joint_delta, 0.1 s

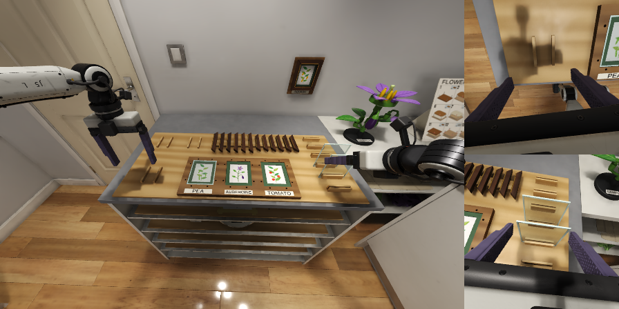R joints 111 79 -122 118 -128 46 -124, 546 -373 119, 69 1 -72, 1 -100 0, 112. L joints 113 47 -123 77 -68 84 29, 512 355 124, -10 -1 -99, 11 -99 0, 115. Torso joints 387. Base. Head 3 43. Camera 153 4 501, 73 3 -68, 4 -100 0

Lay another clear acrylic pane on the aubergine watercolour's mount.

R479500519497496500499500 L499500500500500499500500 T501 B500500500
